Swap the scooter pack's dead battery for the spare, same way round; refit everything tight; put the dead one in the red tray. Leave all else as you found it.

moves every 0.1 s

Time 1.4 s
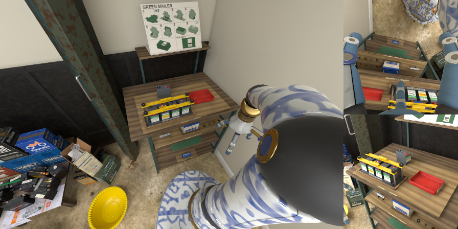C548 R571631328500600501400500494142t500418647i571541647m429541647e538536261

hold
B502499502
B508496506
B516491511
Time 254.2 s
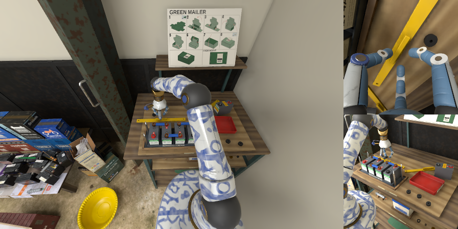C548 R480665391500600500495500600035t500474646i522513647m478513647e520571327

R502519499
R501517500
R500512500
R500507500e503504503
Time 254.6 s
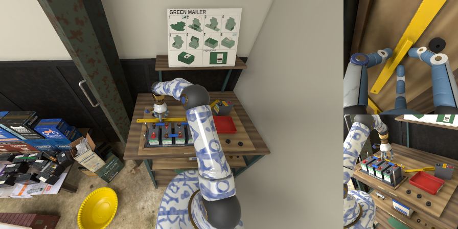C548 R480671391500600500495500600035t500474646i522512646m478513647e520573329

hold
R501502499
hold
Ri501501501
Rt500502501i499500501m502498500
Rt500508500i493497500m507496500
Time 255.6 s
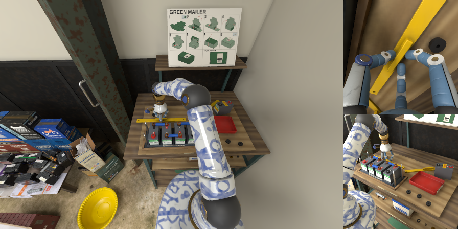C548 R480671391500600500495500600019t500482645i514508644m485511645e521574329

Ri487493493
R500499500t500512495
R500497500t500511495i493493496m506493496
R500491499
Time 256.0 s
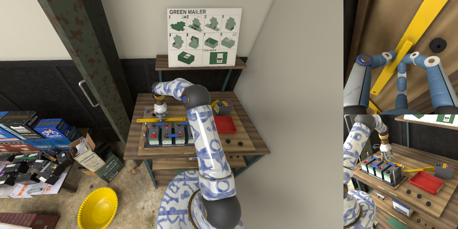C548 R480671391500600500495500600007t500483645i507507642m494507641e521574329

R501482498t500512495m506493496
R505467494
R510454488
R515447480
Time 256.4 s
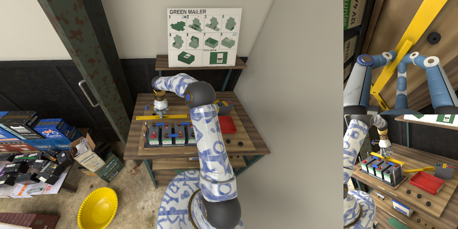C548 R482658388500600500495500600007t500483646i507507642m494507642e523566324

R520446473
R525449466
R529456461
R530472460
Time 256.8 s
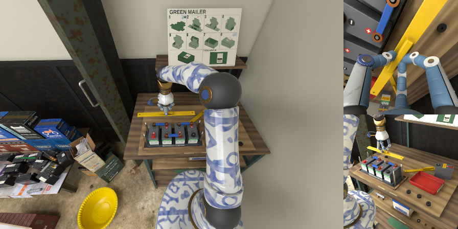C548 R491640377500600501495499600007t500483646i507507642m494507642e531550307

R527487463
R519501475
R510507488
R503507496
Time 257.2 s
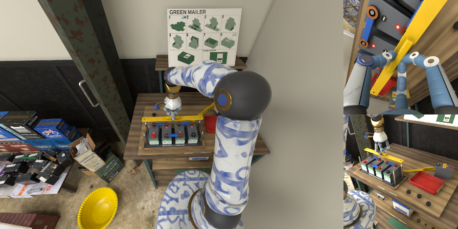C548 R501636365500600501495499600007t500483646i507507642m494507642e535544297

hold
hold
hold
R501501500
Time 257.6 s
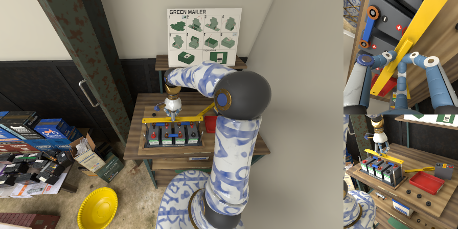C548 R501637364500600500495500600007t500483646i507507642m494507642e535544297

R502502500500501501500
R501504500
R500505500500500501500
R500506500
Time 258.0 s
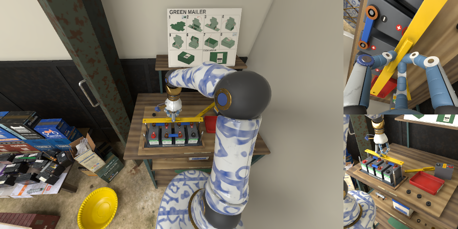C548 R501638364499600500496500600007t500483646i507507642m494507642e535544297

R500506500
R500507500
R500508500
R500509500
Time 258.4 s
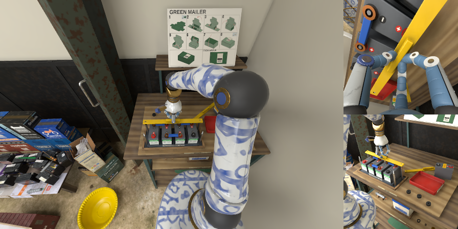C548 R501642365499600500495500600007t500483646i507507642m494507642e535545298

R500508500
R500506500
R501503500
R501501500
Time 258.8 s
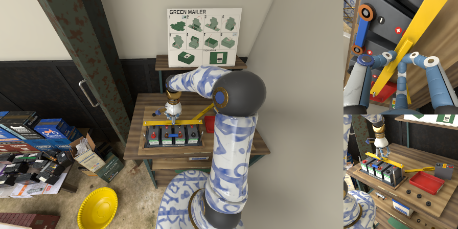C548 R501645365499600500495500600007t500483646i507507642m494507642e535545300

R500500500
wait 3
Rt500507496i498496498m501496498
Rt500498499i508502502m491502502
Rt500491501i515506504m484506504
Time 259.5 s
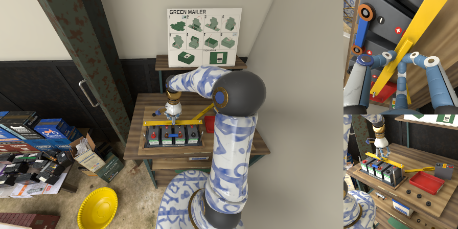C548 R501645365499600500495500600010t500482645i508507643m493507642e535545300

Rt500491501i516506504m484506504
Rt500493501m489505503
Rt500498500i505502501m496502501
Rm498501501
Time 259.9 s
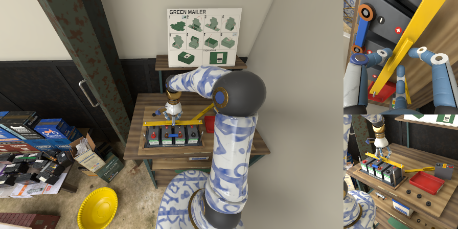C548 R501645365499600500495500600036t500474646i523513646m478513646e535545300

hold
Ri499500500
R500498500m498501501
R501492500
R503484502500499500500
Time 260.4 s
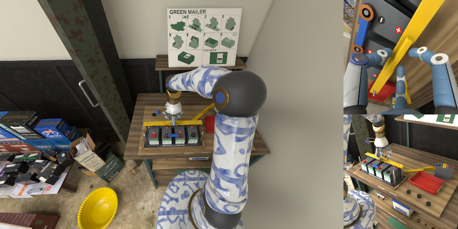C548 R501644365499600500495500600036t500474646i523513646m477513647e535545299

R513479510500496500500m501500500
R526479521500493500500
R539489531500489500500
R547501537500485500500
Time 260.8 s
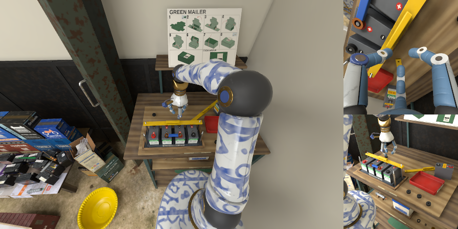C548 R511636373499600500485500599036t500474646i522513646m477513647e538546301

R549510540500484500500e522519530
R550514540500484499500e524522531
R550516540500484499500
R549517539501484499500
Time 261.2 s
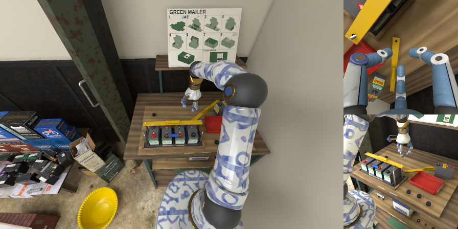C548 R531641390499600499463501593036t500474646i522513646m478513647e547555314

R549517539501484500500
R549516540501484500500
R550517540501484500500
R547520538501484499500
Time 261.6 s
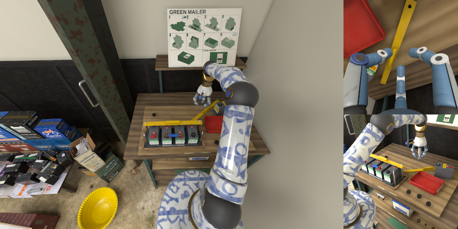C548 R552648406499600499442500582036t500474646i522513646m478513647e556570327

R535528528501487499500
R521534518501491499500
R509529509
R502519503
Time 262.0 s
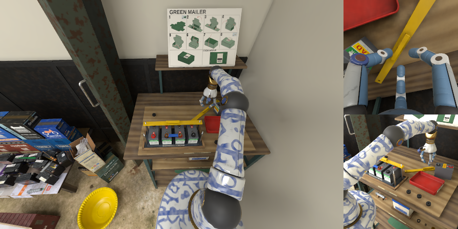C548 R563660415500600499432500573036t500474646i522513646m478513647e559585335

R499508501
R499502500
hold
hold
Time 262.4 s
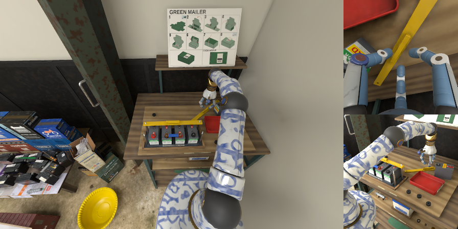C548 R563662415500600500432500573036t500474646i522513646m478513647e559586335

R500508500500499500500
R500516500
R500518500
R500515500
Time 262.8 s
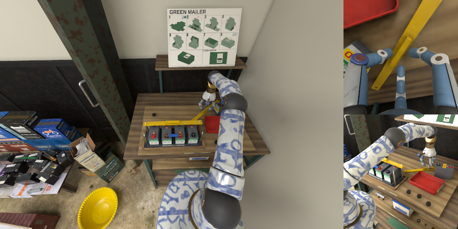C548 R562667415500600499431500572036t500474646i522513646m478513647e560587336

R500511500
R500507500
R500503500
hold
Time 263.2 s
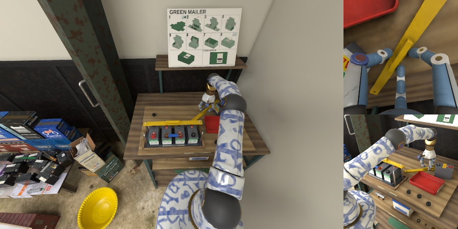C548 R563671415500600500431500572036t500474646i522513646m478513647e560589336

hold
Rt500505500i496498500m505497500
Rt500510500i491495500m510494500
Rt500502500i499500500m502499499
Rt500501498i496498497m505496496
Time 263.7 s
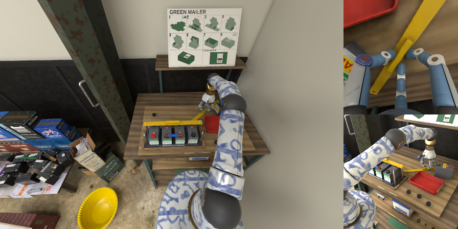C548 R562671415500600500431500572024t500481646i517510646m482512648e560589336

Rt500504496i492495494m509493493
Rt500512495i484491492m516489491
Rt500511496i487493494m513492494
Ri493495497m507495497
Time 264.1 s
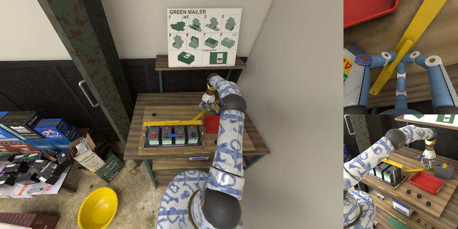C548 R563671415500600500431500572008t500483644i507506641m493506641e560589336

Rt500511496i497494499m504494498
R500499500i496494498
R500495500t500512495i496493497m505493497
R500488500i495492496m506492496
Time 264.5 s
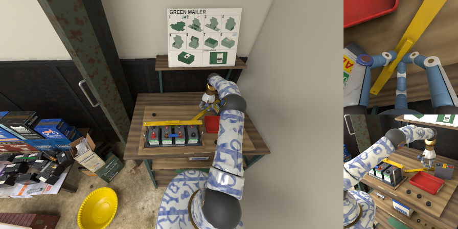C548 R563670415500600500431500572008t500483645i507506642m493506642e560589336

R500475499501501500500i492493495m508493495
R500460499500503500500
R499447499500506500500
R497440497500510500500
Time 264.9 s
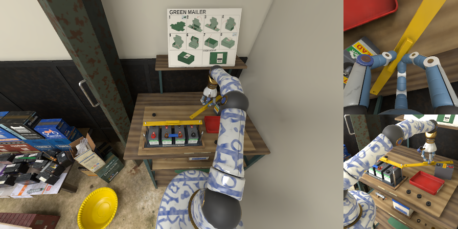C548 R562658415500600500433500574007t500483645i507506642m494506642e558583334

R488445486500512500500
R475459471500513500500
R464473458500512500500
R459482452499512500500e489451458
